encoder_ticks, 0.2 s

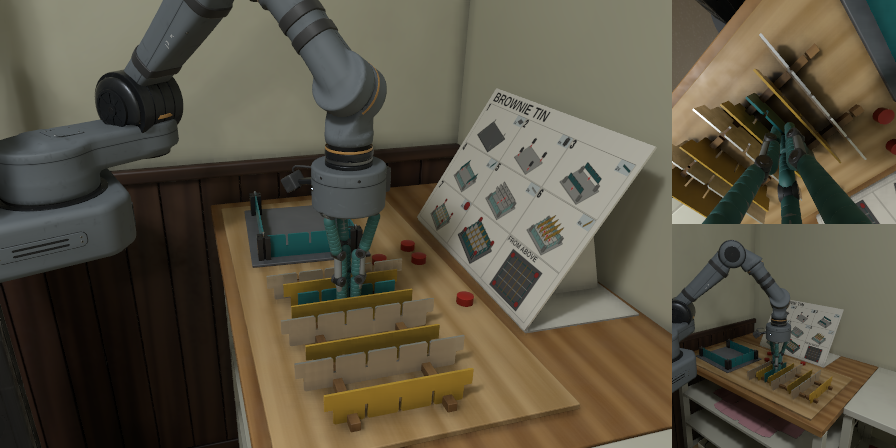R joints -14 76 36 105 -12 46 -56, 390 -287 43, 0 0 -100, 30 95 0, 7. Torso joints 726. Base. Camera -9 -873 470, 50 77 -41, 84 -54 0
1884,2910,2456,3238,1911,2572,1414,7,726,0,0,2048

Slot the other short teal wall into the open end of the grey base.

1889,2905,2438,3238,1905,2594,1408,0,726,0,0,2048
